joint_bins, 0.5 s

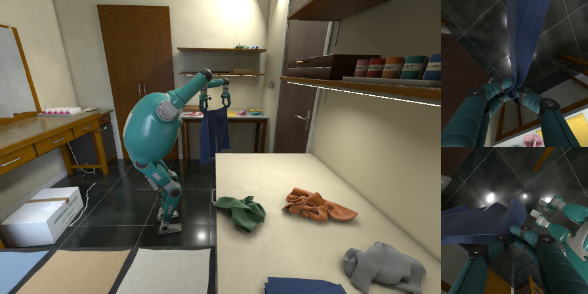R joints 155 30 -100 91 -49 74 47, 394 100 1021, 1 1 -100, -82 -57 -1, 0, tips 0 -7 147, 12 1 146, -12 5 147. L joints 127 54 -91 46 102 -94 -38, 677 301 1016, 8 8 -99, -56 83 2, 0, tips 0 5 146, 12 -9 146, -12 -8 148. Torso joints 396. Base. Camera -57 -1557 1347, 32 88 -36, 94 -34 1

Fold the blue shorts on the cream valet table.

128 127 128 126 128 128 128 1 128 128 128 128 128 128 128 128 128 128 129 128 132 128 128 131 0 128 128 128 128 128 128 128 128 128 128 128 128 128
